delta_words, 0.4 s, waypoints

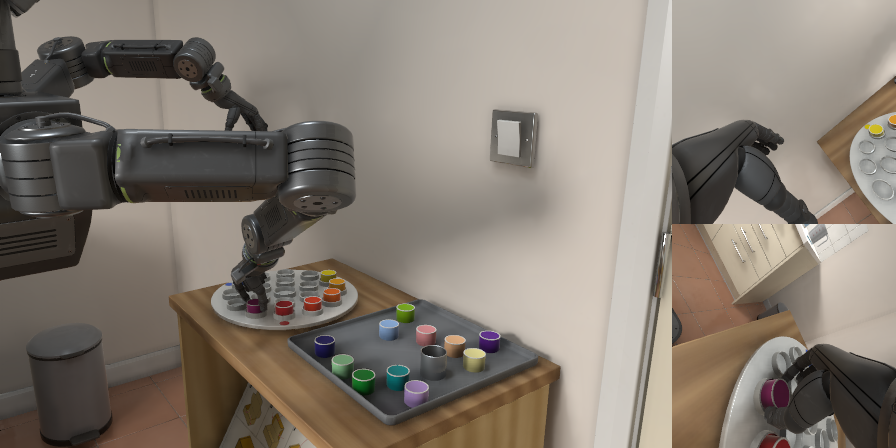R -156 447 1047, 21 95 22, -71 0 70, 18, tips 13 18 104, 14 60 105, 6 38 53, -9 34 48, -18 34 43. L -200 178 1300, 0 100 0, -82 0 -58, 81, tips 13 10 103, 18 -89 104, 3 -90 105, -11 -90 102, -24 -88 86. Base. Camera 481, 0 27 96, 100 1 0

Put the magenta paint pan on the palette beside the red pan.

R down 1 open 3t500497500i500503500m500500501r500500500l501499500 L right 0 tipaway 0 B500500500
